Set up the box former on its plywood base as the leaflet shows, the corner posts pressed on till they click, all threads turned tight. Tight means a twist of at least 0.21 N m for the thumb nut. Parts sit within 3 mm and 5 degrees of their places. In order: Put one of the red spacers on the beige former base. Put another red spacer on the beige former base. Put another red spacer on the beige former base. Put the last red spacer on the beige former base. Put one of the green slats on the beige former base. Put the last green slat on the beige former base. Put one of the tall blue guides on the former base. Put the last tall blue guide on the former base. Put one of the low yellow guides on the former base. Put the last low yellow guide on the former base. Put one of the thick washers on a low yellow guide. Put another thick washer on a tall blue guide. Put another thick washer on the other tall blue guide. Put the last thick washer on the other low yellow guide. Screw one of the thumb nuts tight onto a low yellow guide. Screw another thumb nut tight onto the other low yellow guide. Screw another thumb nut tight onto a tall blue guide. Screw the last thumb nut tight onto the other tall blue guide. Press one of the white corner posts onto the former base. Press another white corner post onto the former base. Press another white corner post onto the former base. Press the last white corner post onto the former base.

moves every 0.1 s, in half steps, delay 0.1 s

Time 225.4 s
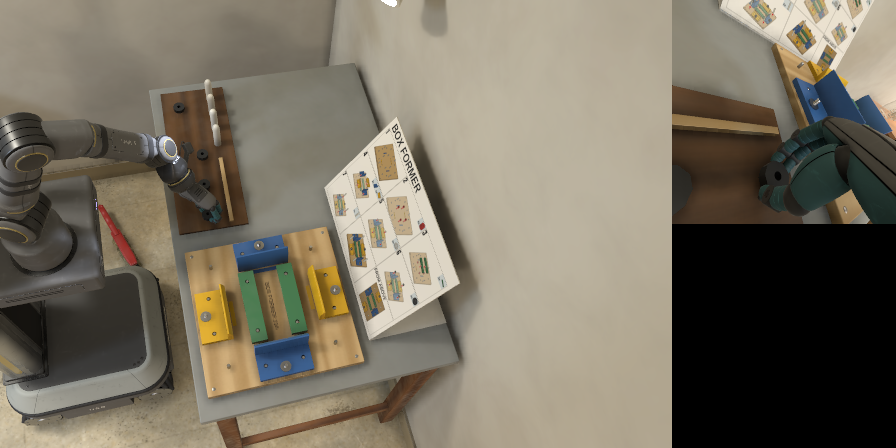C561 R450840440500600500584500445021t513522604i520556605m505557605e380741416

hold
hold
R502478497t501516495i499492498m499491497
R504456491t501514496i499494498m499493497
R507438464t501512497i499495499m499494498
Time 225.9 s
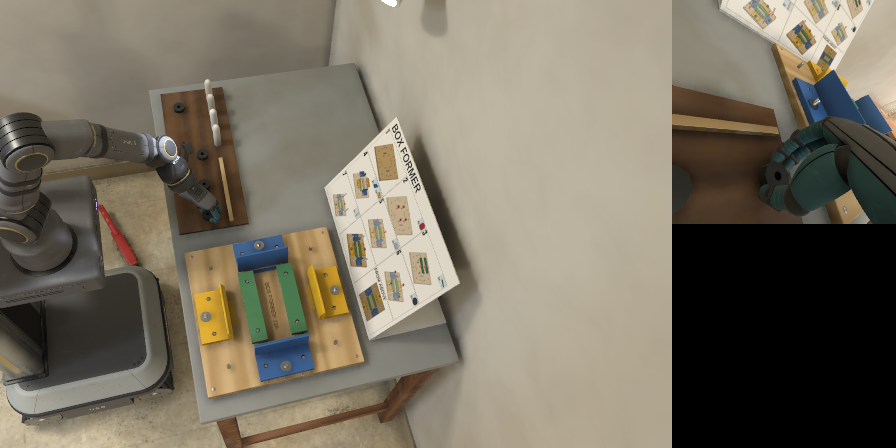C561 R450839440500600500584500445021t513522604i520555605m506556605e378741416

R511432430t501510498i499496499
R516438393
R520448366499500502500t501509498
R521458350m500495499
R521464343t500509498i499496499
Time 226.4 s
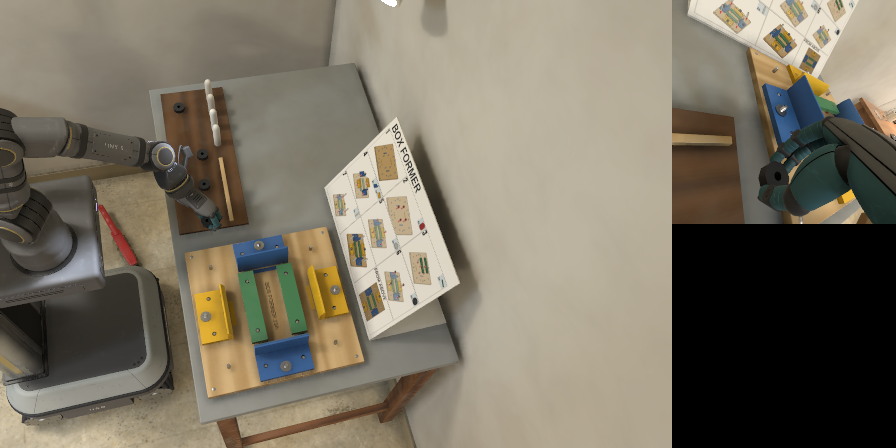C561 R453828424500600500584501446022t513521604i520555605m505556605e366738416

R517470338498500499500
R515476337t500508498
R511482336i500497499
R509488340t500507498m500496498
R505500352t500508498
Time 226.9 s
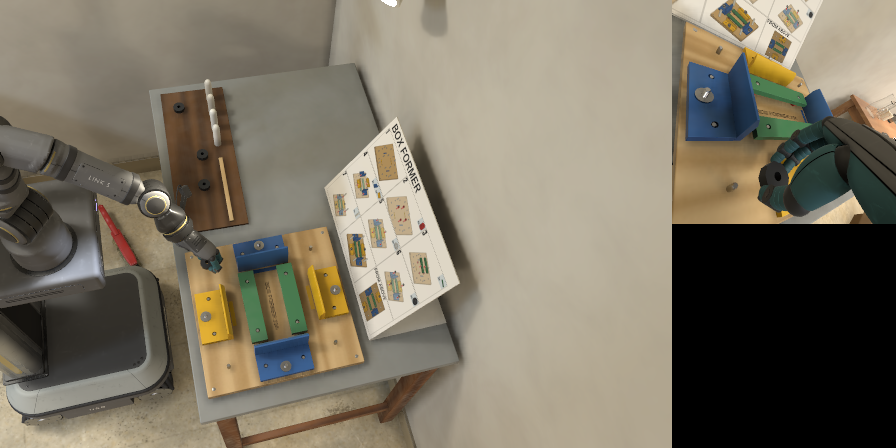C561 R456823394500600500584500446022t513521604i520556605m505556606e365738413

R504510372t500510498i499496499m500495498
R500526406t501514497i499494499m500493498
R500536440t501517495i499492498m500491497
R501532469
R502522487t501515496
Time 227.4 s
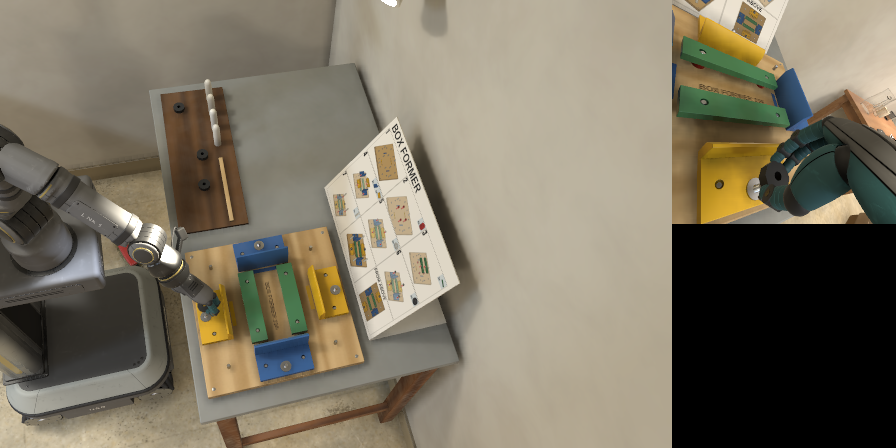C561 R456826374500600500584500446021t513522604i520555605m505556605e369738409

Rt501513497i499494499m500492498
Rt501511498m500493498
Rt501510498i499495499m500494498
Rt500508498i499497499m500495498
Rt500505499i499498499m500496499
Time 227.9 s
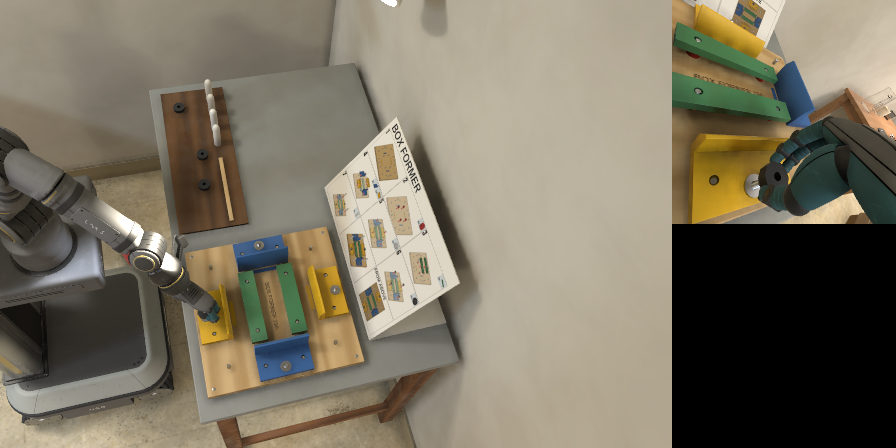C561 R456829372500600500584500446022t513521605i521555606m506556606e371739407

R500506500t500504499i499499499m500497499
R502512501t500503499
R502516501t500504499
R502514501t501508499i500497500m500496499
R503514499t501513497i499495499m499494498
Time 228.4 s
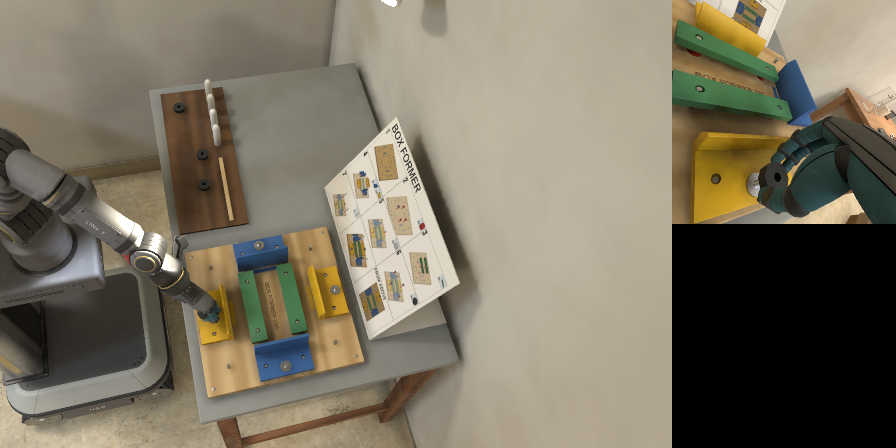C561 R456830373500600500584500445023t513520604i520555605m506556605e372739407

R502514501t502518495i499493498m499492497
R500514500t501514496
R500512500t501511497i499495498m500493497
Rt500510498i499496499m500494498
Rt500510498
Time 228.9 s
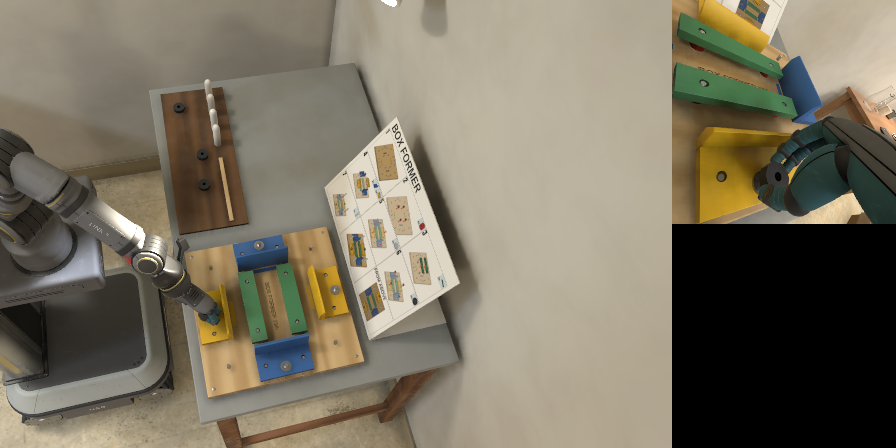C561 R456832373500600500584500446021t513521604i520555605m505556605e373739407

Rt500512497i499495499m500494498
hold
Rt500511497
hold
R501500498500502500500t500513497i500494499m500493498
R501500498500516500500t501522493i499490497m500489496
R501502498502538501500t502528489i498487496m500486494
R501502498502576501500t502528489
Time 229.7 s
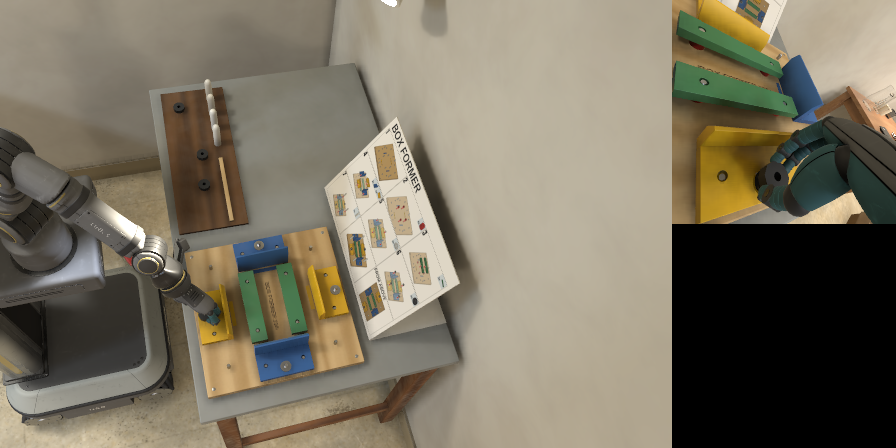C561 R456833373500600500582500443021t513521604i520554605m505556605e374740407

R501500498500610500500t502528489i498487496m499485494
R502500497497640501500
R501500496496656499500e589534504
R499500497497664501500
R498500499497668501500
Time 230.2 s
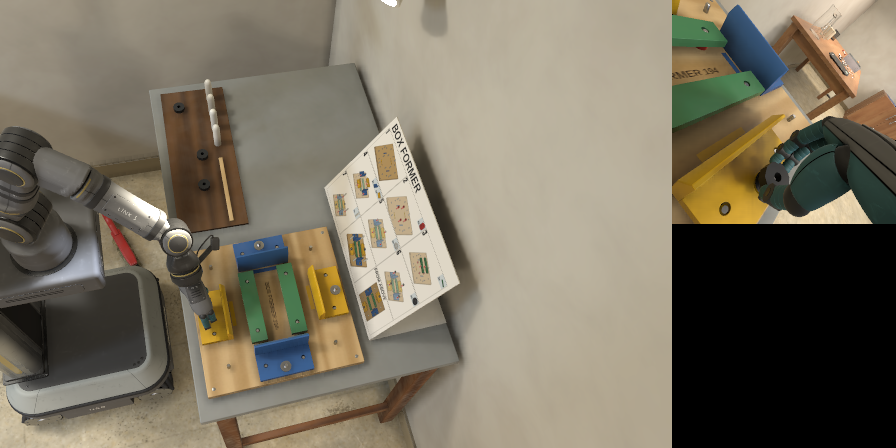C561 R457833372500600501520501402020t513521604i520553605m506555605e386744409

R498500499499670502500
R497500501499666502500
R499502502501630503500
R499502502502580501500
Rt505529488i498489496
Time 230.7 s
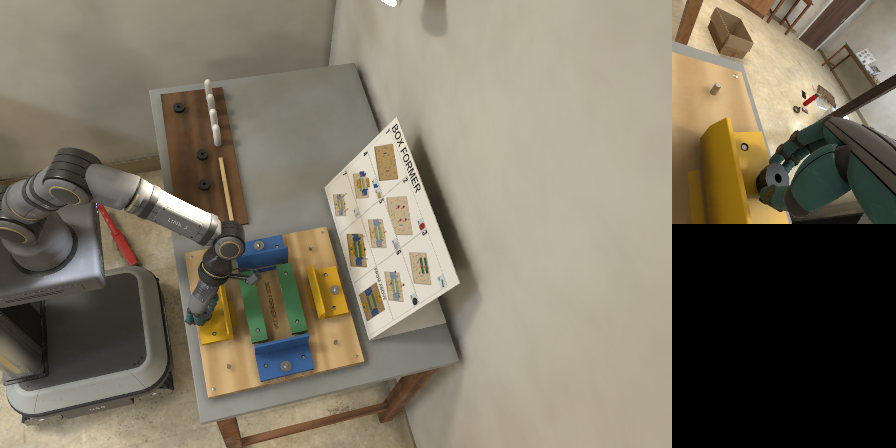C561 R456833372500600499427500432020t512521604i520553605m506555605e404756407

hold
R499500502500504500500
hold
hold
R500500500501500498500t503524492i498490497m499487495
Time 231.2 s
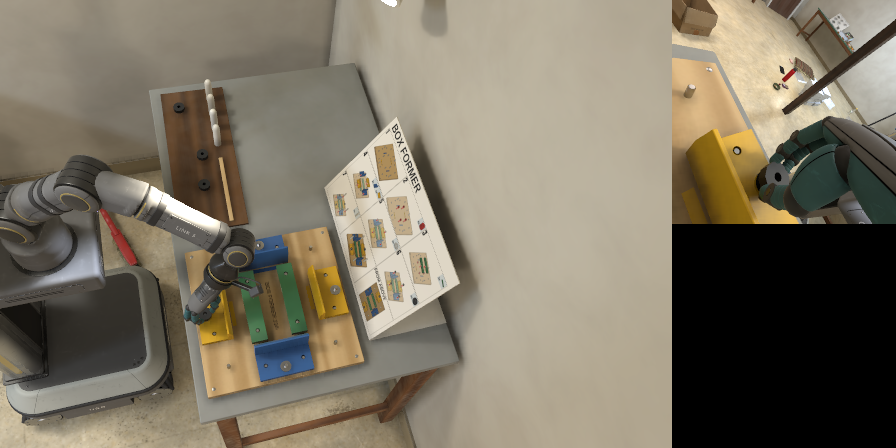C561 R456833372500600500420500440020t513522604i520553605m506555605e405757406

R498500499502500497500t501510498i499496499m500495498
R493502496506500494500t499500500i500501500m500501500
R487504491508500491500t500499500i500501500
R483506489509500489500t500499500i500502500m500502500
R480506487508500488500t500500499i500503500m500503500
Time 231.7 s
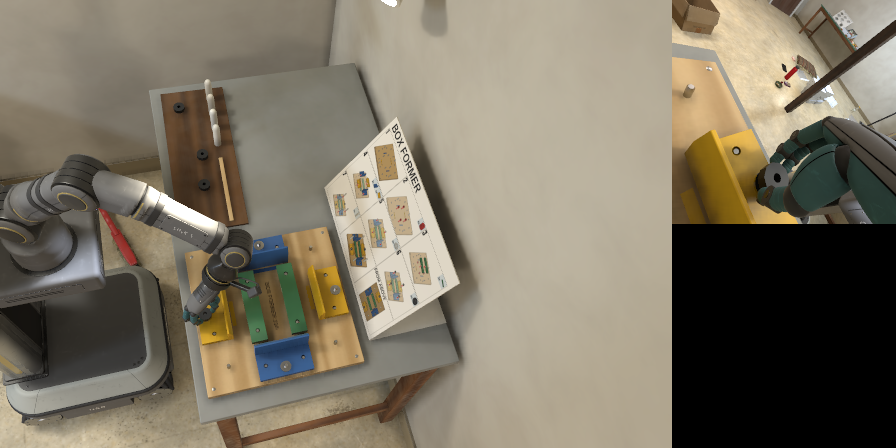C561 R455833372503600503420504439025t513517605i520554605m506556605e402755405

R487504479t500500499i500505500m500505500
R493504471t499500499i500508500m500507500
R493504467m500505500
R490504464t500506500
R481504471t501510500
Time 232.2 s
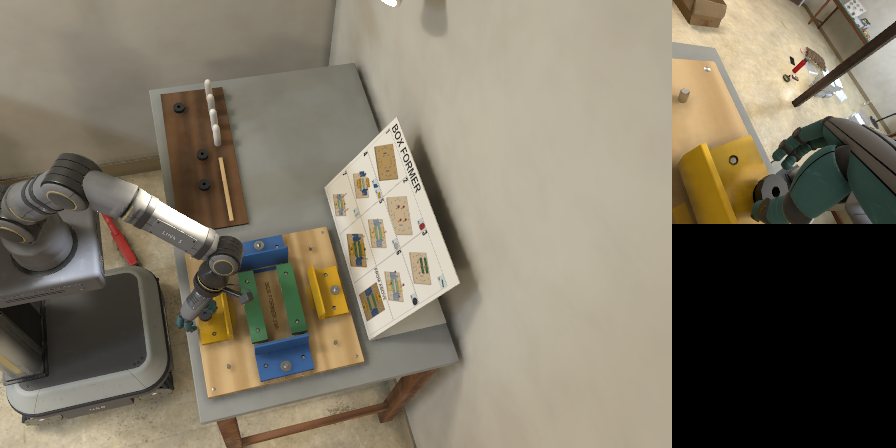C561 R454834368508600506421509440045t511506604i520563605m506563605e401754404

R471504478t501513500
R466504494t500516499e478484493
R464504507502500501500t497517499e475482498
R469502520t493514499
R480500530t491507499
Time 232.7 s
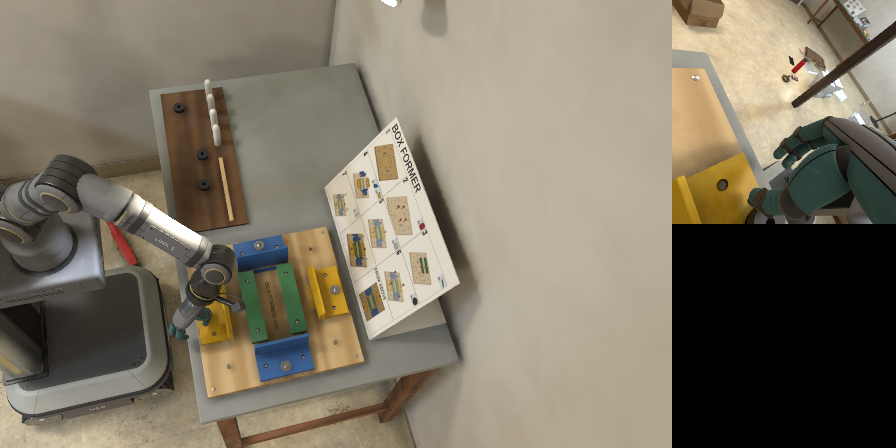C561 R449835365508600506420510440031t519520604i520564605m506564605e397751403

R494498534t492501500
R508498532t497496501
R517498526t500492501
R527498518t502490501
R533498505t503489501
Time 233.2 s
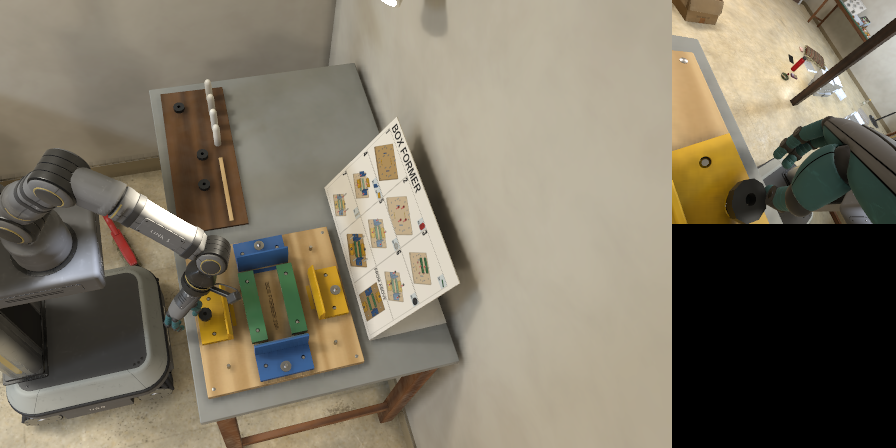C561 R448834371507600506421510440027t510524603i520564605m506564605e397751405

R536498493t504488501
R532498478t507488501
R524500468t511491501
R508502462t512497501
R496502463t511503501
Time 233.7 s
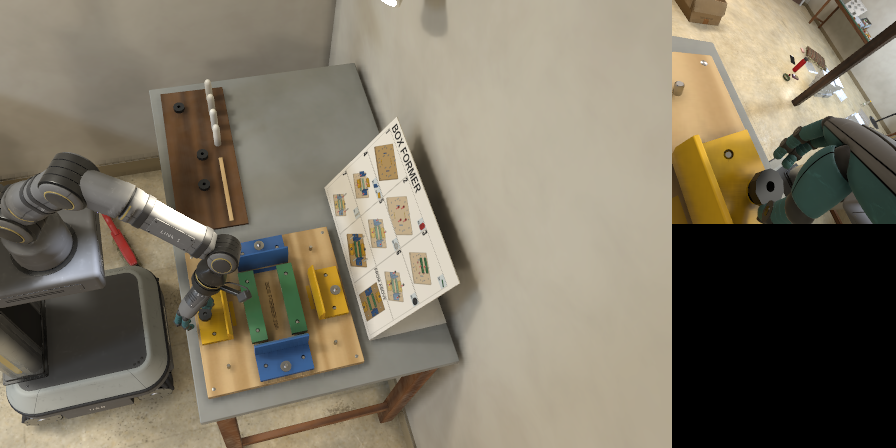C561 R454834369507600506421510440045t510506604i520564605m506564605e400754404

R483502472t507507501
R473502479t504509500
R468502493t500510500
R468502505t498509499
R473500518t496508500
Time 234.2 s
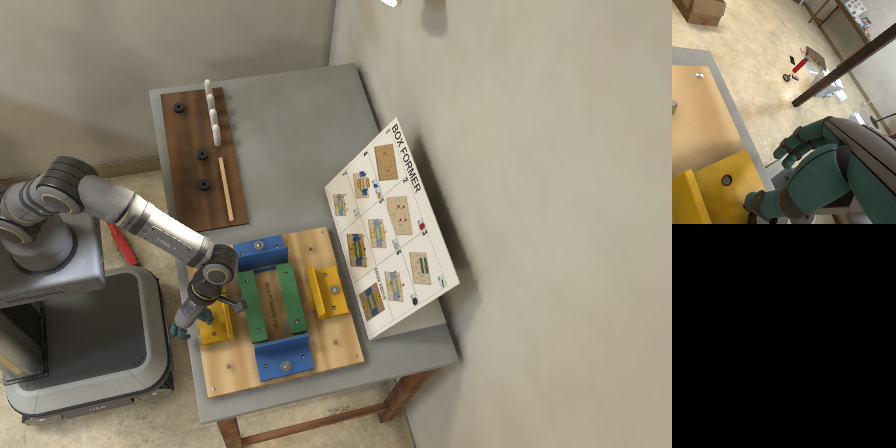C561 R450835365508600506421510440040t522511605i520564605m506564605e398752403

R479500527t495506500
R492500533t493503500
R505500535t491499500
R519500529t489495500
R529500522t489491501
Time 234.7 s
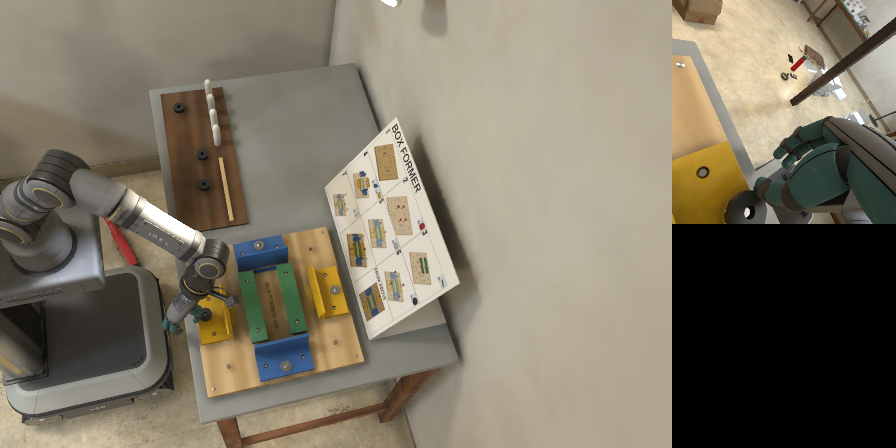C561 R447834369508600506420510440025t517526603i520564605m506564605e396750405

R535500509t491487501
R537500496t496484502
R531500482t501484502
R523500472t506487502
R509500465t510492501
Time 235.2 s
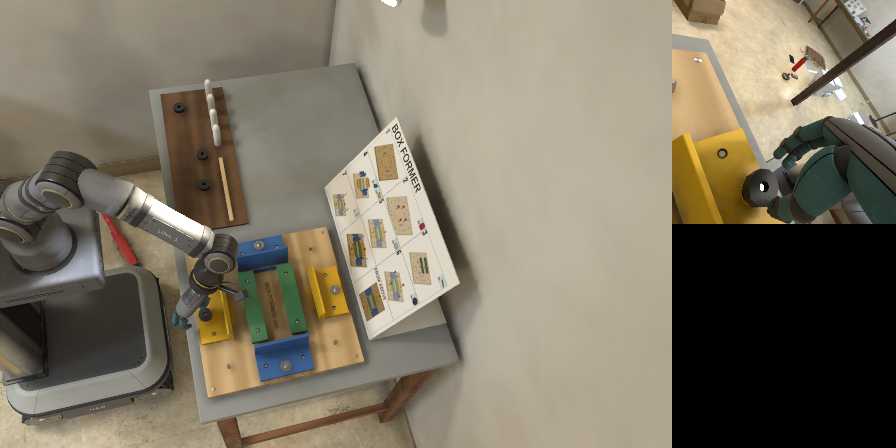C561 R453834371507600506421510440039t501512603i520564605m506564605e400753404

R497502464t513498501
R484502470t513504501
R474502478t511510501
R468502491t506514500
R467502502t501516500
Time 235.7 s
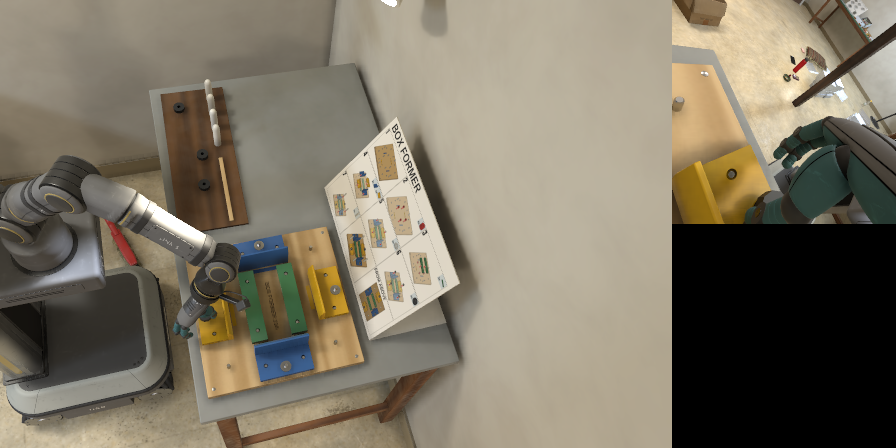C561 R452835366508600506421510440049t518502604i520564605m506564605e399753403

R470502516t498517499
R477502528t493514499
R491500535t490510499
R505500535t490503500
R519498529t491498501
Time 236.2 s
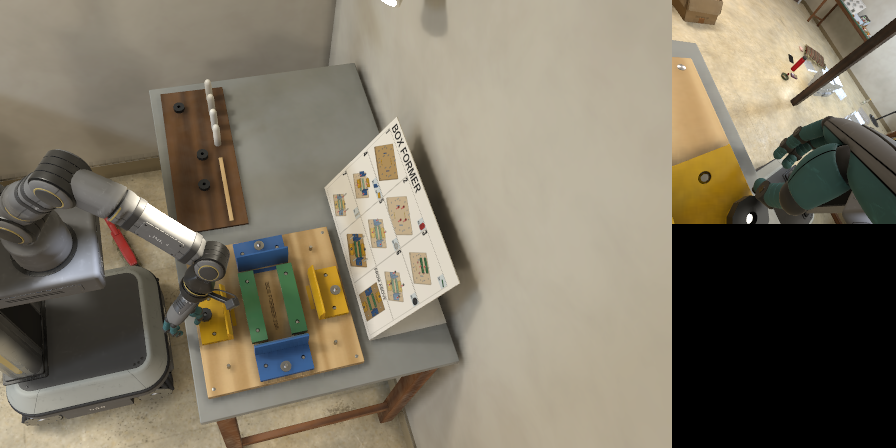C561 R447835368508600506420510440026t519525603i520564605m506564605e396750405

R528498519t492493501
R534498506t494490502
R535500495t498486502
R531500482t502484503
R523502472t506484502
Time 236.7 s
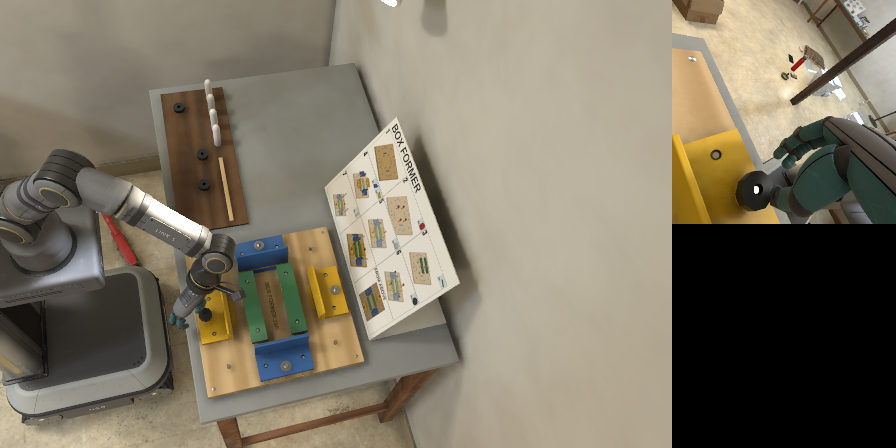C561 R451834371507600506421509440027t502524602i520564605m506564605e399752405

R514502464t511487502
R500502461t515495502e501504481
R486502467t517503502
R474502478t514510501
R468502491t508514500
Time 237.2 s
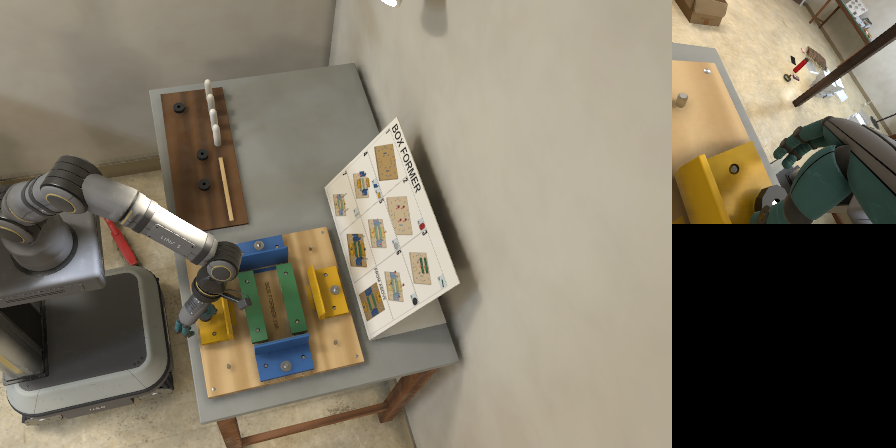C561 R453835366508600506421510440051t512500604i520564605m506564605e400754403

R466502504t502515499
R472500517t500514499
R479500527t495511499
R493500536t492506500
R505500535t491502500
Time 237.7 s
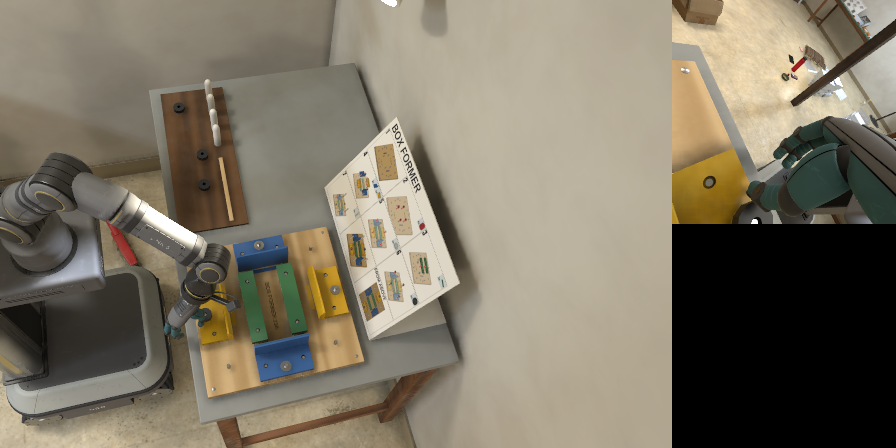C561 R447835367508600506420510440030t523521603i520564605m506564605e396750404

R518498531t492497501
R532498524499496502500t491493502
R548496518498480503500t492489502
R559494513495458504500t495484503
R552496508491424506500t500481503
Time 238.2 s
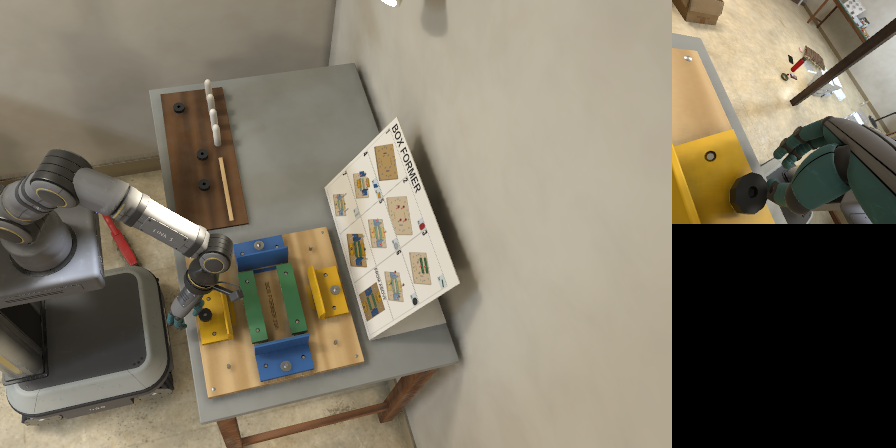C561 R451834372506600506423509437023t507528602i520564605m506564605e398752405

R537496503488394507500t506483502
R515498503488374507500t506491500
R505498503491364503500t504501500
R501498503492362502500t502505500
R499500502496360499500
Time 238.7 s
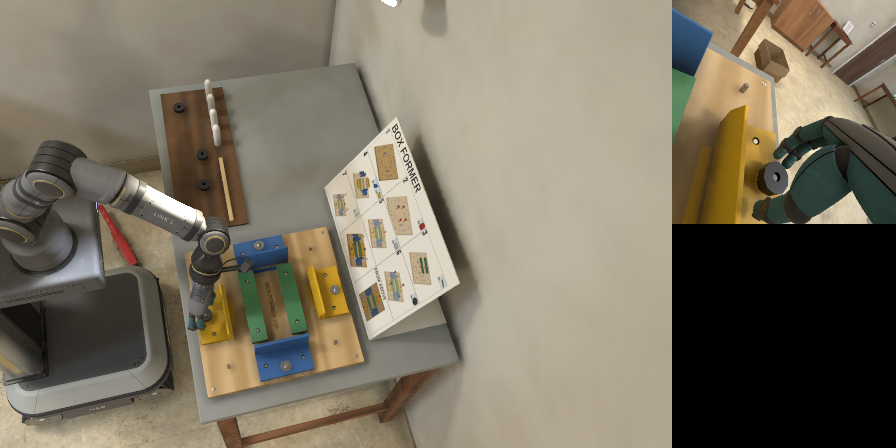C561 R456834372500600502482502402041t512510605i520564605m506564605e390746409

R499500502498360499500t501504500
R498500503500364500500
R499498502500380500500
R497498501500400500500
R500498500501416498500e466494475
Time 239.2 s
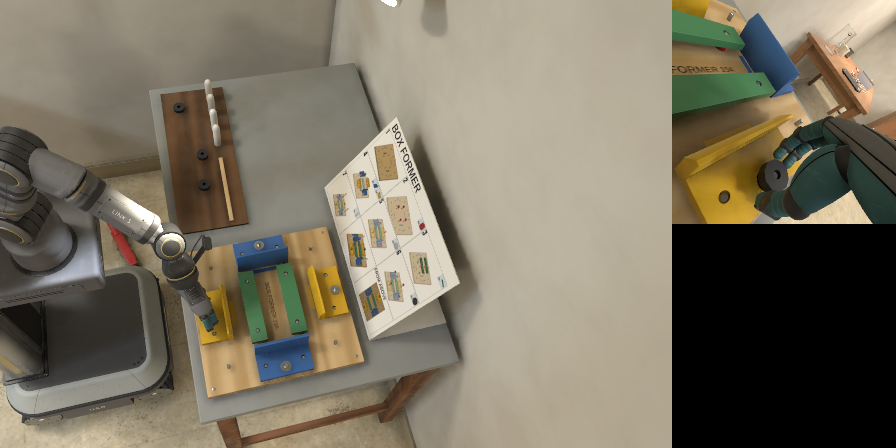C561 R456834373499600500564501424036t513515605i520564605m506564605e376740408

R501498498499430497500
R502498497499452497500
hold
hold
R501500498500496500500
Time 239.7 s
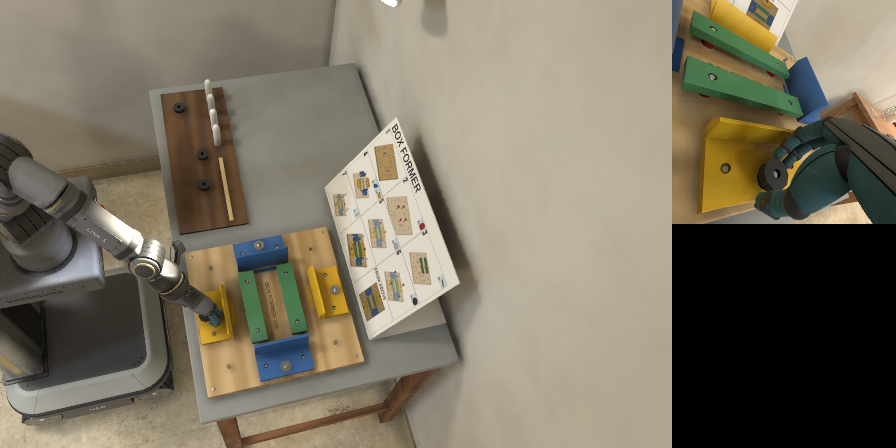C561 R456834373500600500588500452036t513515605i520564605m506564605e373740404

hold
hold
hold
hold
R502500501t500504500i500496500m500496500
R502500501500502500500t500505500i500495500m500494500
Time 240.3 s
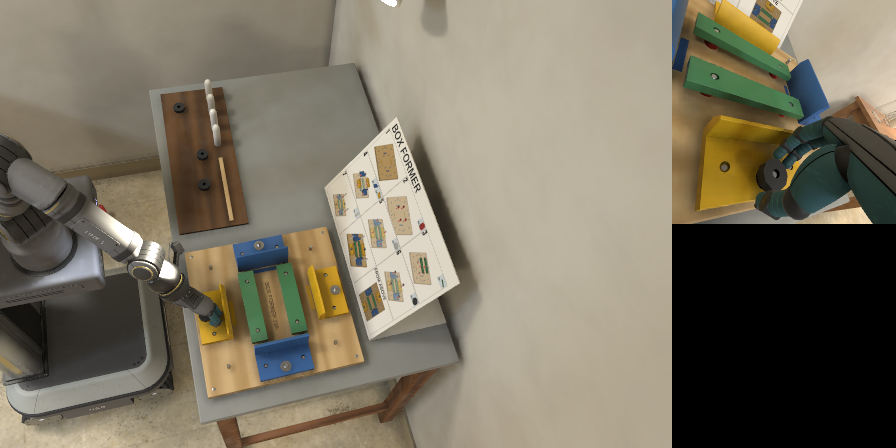C561 R456834372500600500588500453036t513515605i520564605m506564605e373740404

R502500501500506500500t500505500i500495500
R502500501500512500500t500505500i500495500m500494500
R501500503500528500500t500505500i500497500m500499500
R501500503500550500500t500505500i499500500
R501500503500586500500t501506498i499496499m500496498
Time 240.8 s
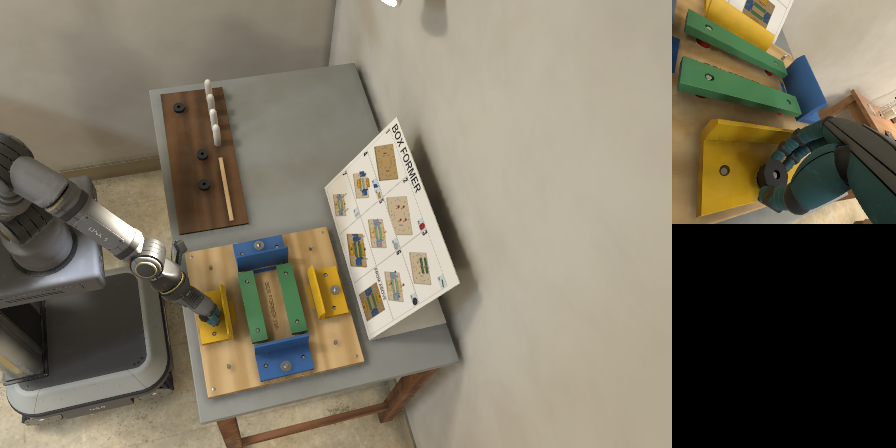C561 R456834373500600501582501443025t512522605i521559606m506559606e374740406

R503500499500618500500t502515495i498490497m499489496
R504498498498642499500t504524491i498484496m499484494
R504498498496656499500t504525490i498484495m499484494
R503498499497662501500t504526489
R502498501502664501500t504527489i498487496
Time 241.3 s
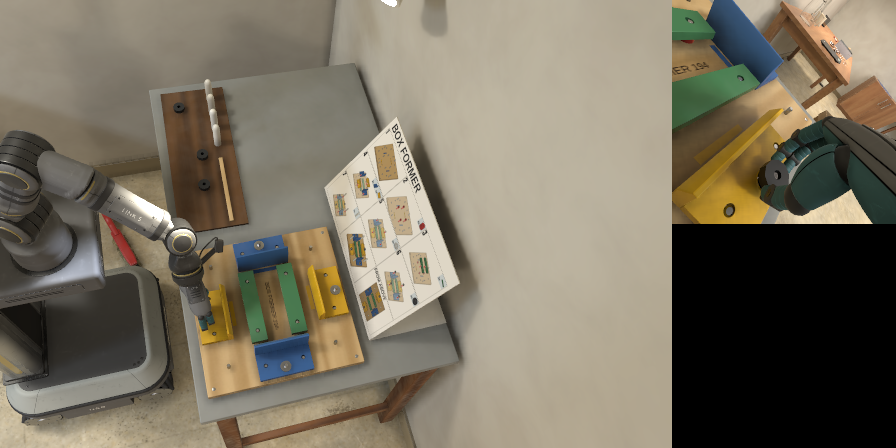C561 R456834372500600501510501401021t511522604i520556605m505555605e386744408

R500498500508664498500t505528489e597560481
R498498499514664493500
R498498499515662488500
R497498501513662487500
R499498502507662493500
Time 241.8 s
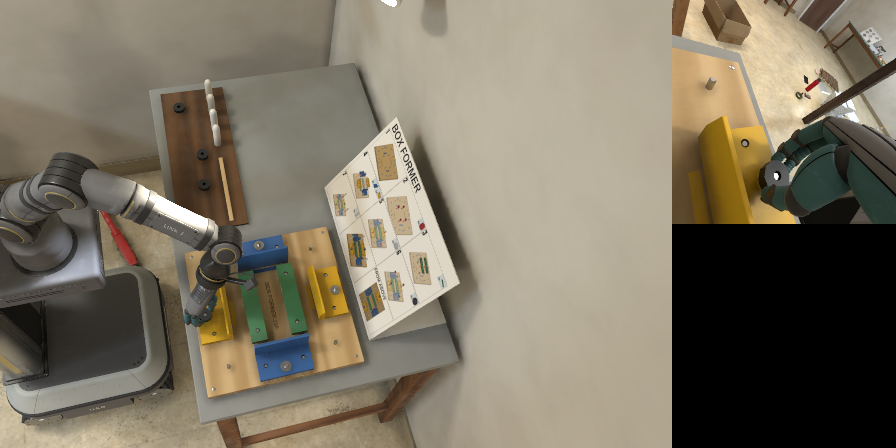C561 R456834372509600505419510443021t511522604i520556605m505555605e401755403

R502498501503658499500
R503498502502622504500
hold
hold
hold
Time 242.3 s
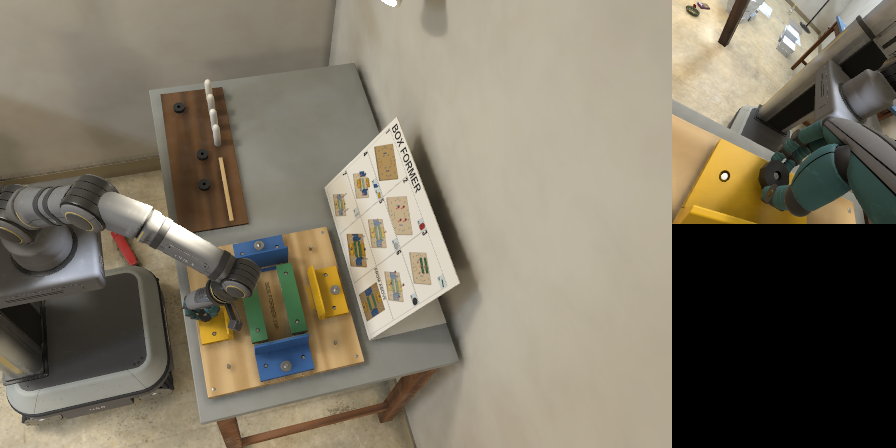C561 R456834372509600499401509510021t511522604i520556605m505555605e408762399

Rt507528489m500488495
hold
Rt506523492i499490497m500490496
Rt502509498i499496499m499496499
R501498498501496498500t499500500i500501500m499500500
R501498498499484497500t500499500m499501500e491492499
R500498500499466494500t500498500i500502500m500501500
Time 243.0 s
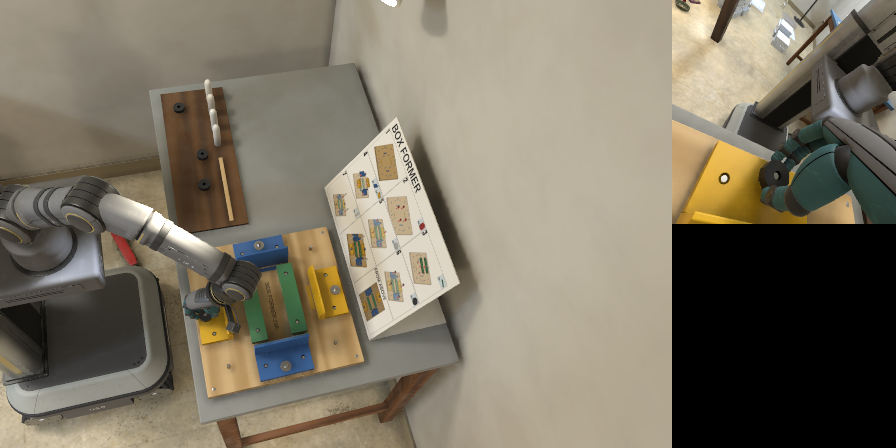C561 R456834372509600499401509512024t510521605i520557605m505557605e408763398

R500500500499430494500t500498500i500502500m500501500
R500500500501392496500t500494500i500505500m500504500
R501500498498364503500t501495500i500505500m500506500
R503498499493348510500t502497500m501506500
R503498502488344514500t502500500i499500500m501501500e447448532
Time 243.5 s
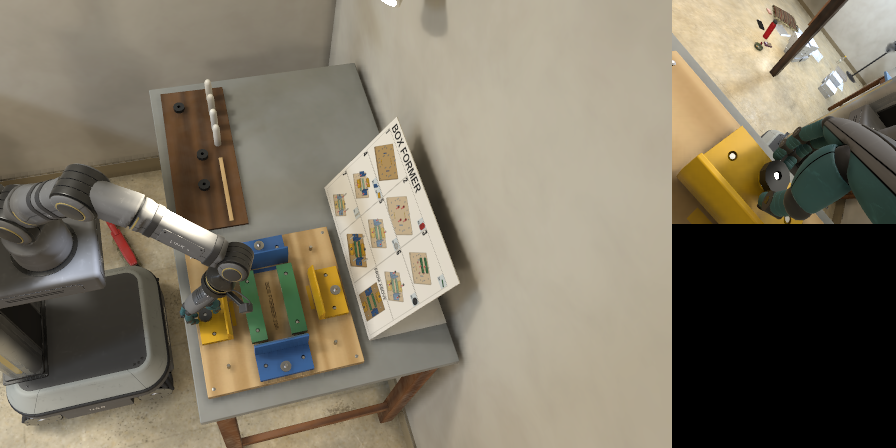C561 R456834372509599505415511449035t511516605i520563605m505563605e402755403

R502498504484342513500i500499500
R502498504484342509500m500498500
R501498503488340504500
R499498502492342502500
R497500501497342501500
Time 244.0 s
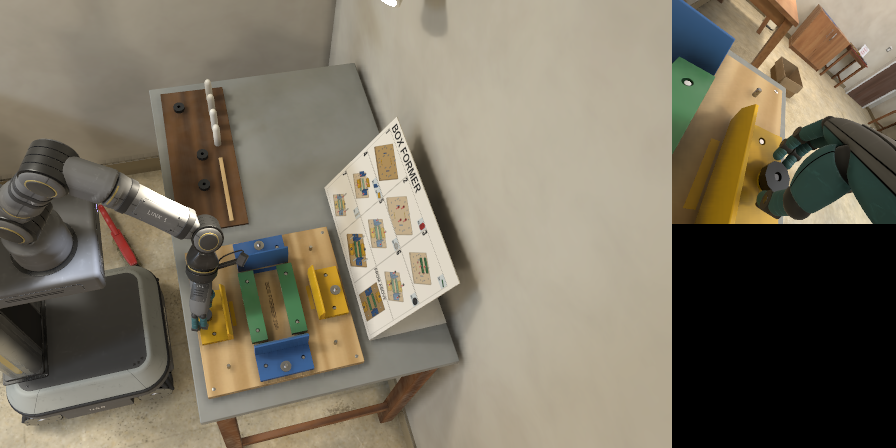C561 R456834372500600501501501400033t512516605i520562605m506562605e388745407

R496500502497352501500
R496500502500364500500
R497500501500386500500
R498498499499422497500
hold
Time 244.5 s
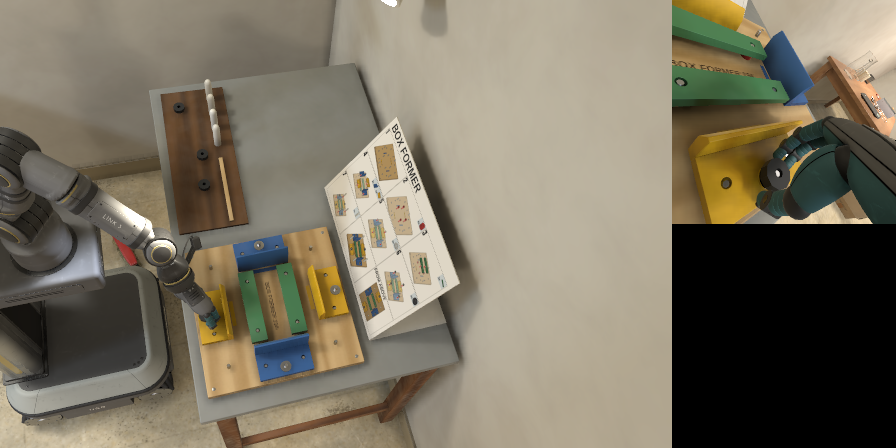C561 R456834373499600500576501435033t512516605i520562605m505562605e375740407

R502498497499482497500
hold
R501500498
hold
hold
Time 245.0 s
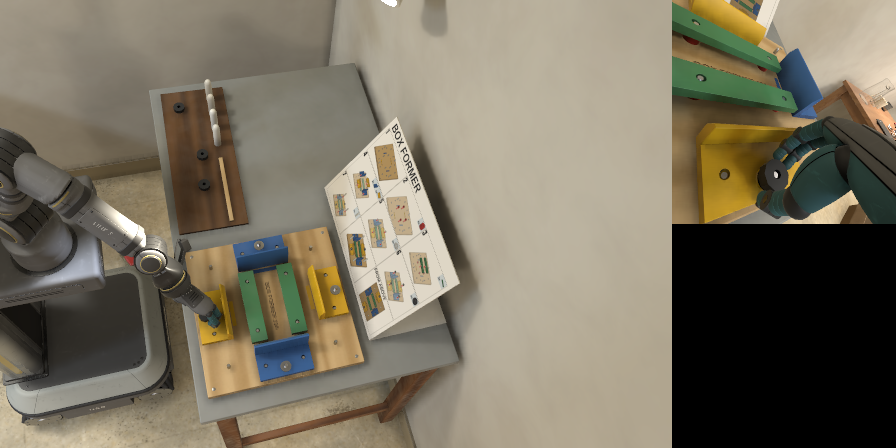C561 R456834373500600500581500441033t512516605i520562605m505562605e374740406

hold
R502500501500502500500t500504500i500496500m500496500
R502500501500504500500t500505500i500495500m500495500
R502500501500506500500t500505500i500495500m500495500
R503500499500512500500t500505500i500495500m500499500
R500500500500528500500t500505500i499500500
